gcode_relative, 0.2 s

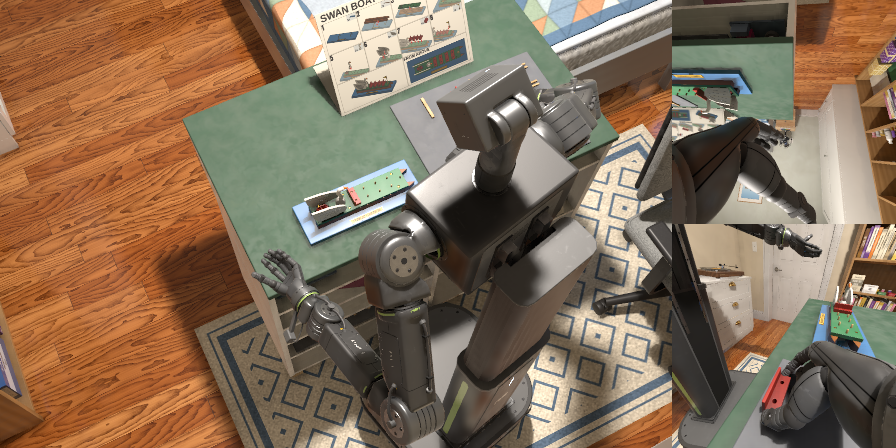R 277 -245 21, -56 13 -82, 21 98 1, 30, tips 13 8 105, 13 65 105, 6 36 54, -8 33 49, -18 34 44. L 339 347 235, 88 38 28, -46 52 72, 81, tips 13 10 103, 18 -89 104, 3 -90 105, -11 -90 102, -24 -88 86. Base. Camera -344 622 1866, 36 -26 -90, -63 -78 -3

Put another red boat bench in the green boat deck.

T1 G91 G1 X1.2 Y2.3 Z27.1 A0.0 B0.1 C-1.0 S15.5
T1 M100 (middle) 0.0 1.0 -0.5
T1 M100 (ring) 0.1 1.0 -0.6
